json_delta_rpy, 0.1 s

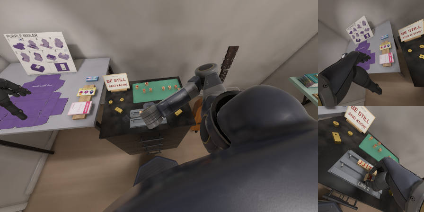R 373 -131 889, 0 0 -100, 93 -38 0, 10, tips 15 29 125, 15 64 126, 7 44 67, -10 41 60, -22 41 54. L 511 264 1141, 0 0 -100, -100 0 0, 96, tips 15 12 123, 21 -106 124, 4 -106 125, -13 -107 122, -28 -104 102. Base. Head -31 57. Camera 94 -35 1447, 47 -28 -84, -51 -86 0

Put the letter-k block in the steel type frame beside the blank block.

{"right": {"grip": 0.00}}
